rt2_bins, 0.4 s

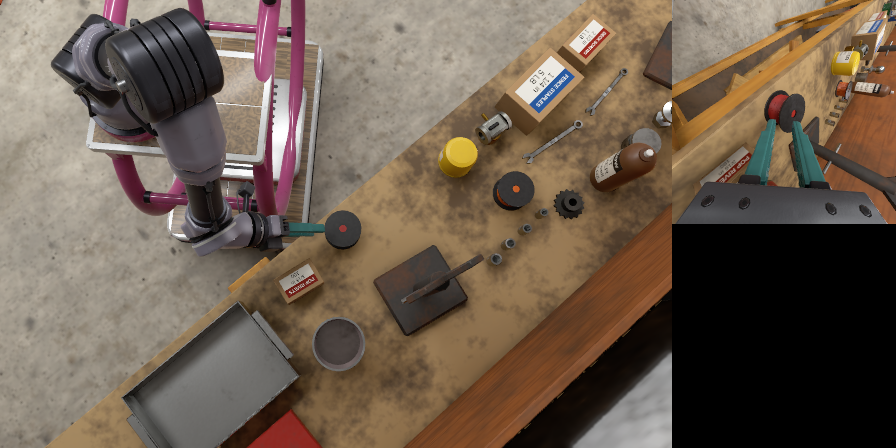R 466 312 75, -17 72 -68, -15 66 74, 24. Camera 666 369 1238, -18 -1 -98, -8 100 1

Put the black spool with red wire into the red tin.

0 124 146 112 128 128 128 180
